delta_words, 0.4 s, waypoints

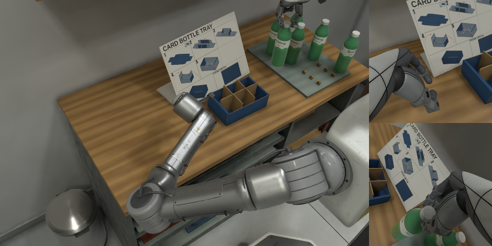R 426 811 1256, 0 100 0, -95 0 31, 23, tips 14 25 134, 26 64 136, 6 64 136, -11 46 61. L 44 974 906, 36 91 23, 53 0 -85, 6, tips 17 -35 122, 18 -66 123, 7 -47 80, -11 -43 71. Base. Camera 1115, 1 75 66, 100 -1 0

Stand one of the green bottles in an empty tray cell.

R left 119 up 37 near 80 tipaway 0 close 15t501527492i498487495m500487494r500499500 L near 1 tipaway 0 open 1t500500500i500500500m500500500r500500499 B500500500
